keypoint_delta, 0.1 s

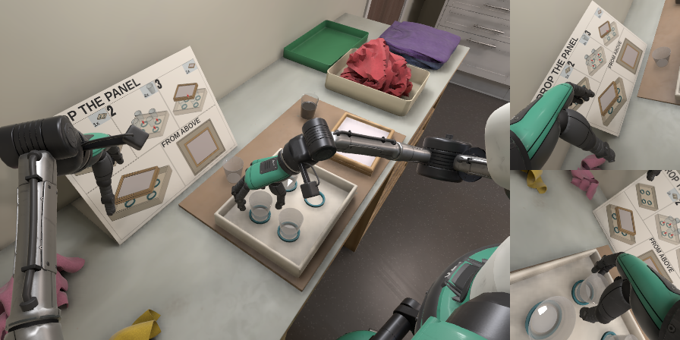R 23 604 459, 1 100 3, -100 1 5, 68, tips 15 5 124, 24 88 125, 6 88 125, -9 41 65, -21 40 59. L -248 451 389, 0 100 1, 19 1 -98, 96, tips 15 12 123, 21 -106 124, 4 -106 125, -13 -107 122, -28 -104 102. Camera 666, 1 73 68, 100 -2 0

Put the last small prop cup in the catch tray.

R500494500504500500495500500t500500500i500500500m500500500r500500500l500499501 L500500500
